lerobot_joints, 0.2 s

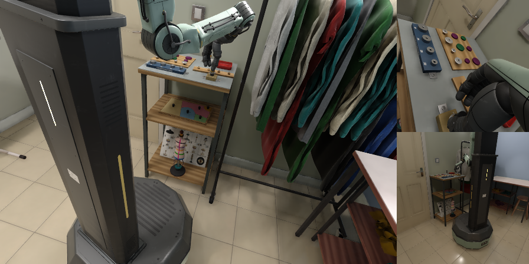R joints 18 5 103 37 -99 -71, 511 -11 886, 0 0 -100, 47 88 0, 34, tips 24 29 149, 31 81 150, 8 81 150, -14 48 80. Torso joints 732. Base. Camera -347 -454 1209, 71 37 -60, 54 -83 13
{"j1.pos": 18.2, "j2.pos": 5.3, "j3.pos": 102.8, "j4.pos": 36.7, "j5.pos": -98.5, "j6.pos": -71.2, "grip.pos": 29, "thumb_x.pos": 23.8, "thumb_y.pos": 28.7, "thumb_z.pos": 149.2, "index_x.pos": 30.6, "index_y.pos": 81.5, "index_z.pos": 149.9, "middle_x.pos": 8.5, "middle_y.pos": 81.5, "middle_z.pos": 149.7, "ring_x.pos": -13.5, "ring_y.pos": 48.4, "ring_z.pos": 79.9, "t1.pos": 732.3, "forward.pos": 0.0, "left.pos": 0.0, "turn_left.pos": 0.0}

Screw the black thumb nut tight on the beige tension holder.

{"j1.pos": 18.1, "j2.pos": 5.0, "j3.pos": 103.1, "j4.pos": 36.8, "j5.pos": -98.4, "j6.pos": -71.1, "grip.pos": 14, "thumb_x.pos": 21.8, "thumb_y.pos": 35.7, "thumb_z.pos": 148.2, "index_x.pos": 30.5, "index_y.pos": 81.5, "index_z.pos": 149.8, "middle_x.pos": 8.4, "middle_y.pos": 81.7, "middle_z.pos": 149.8, "ring_x.pos": -13.3, "ring_y.pos": 48.4, "ring_z.pos": 80.4, "t1.pos": 732.3, "forward.pos": 0.1, "left.pos": 0.0, "turn_left.pos": 0.0}
